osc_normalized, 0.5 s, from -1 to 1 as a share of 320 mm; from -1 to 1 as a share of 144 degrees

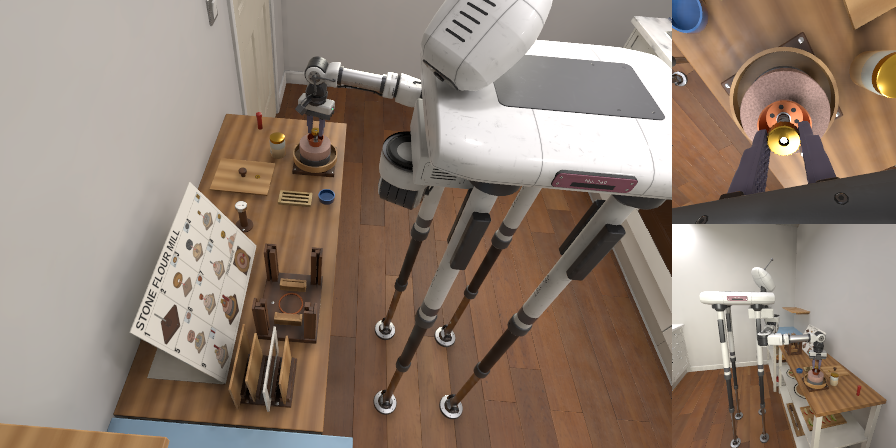R 496 -421 144, 0 0 -100, 96 -28 0, 29. Base. Camera 387 745 1073, 1 -63 -77, -100 -8 5

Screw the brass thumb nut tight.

[0.000, 0.000, -0.001, -0.001, -0.002, -0.412, 1.00, 0.000, 0.000, 0.000]
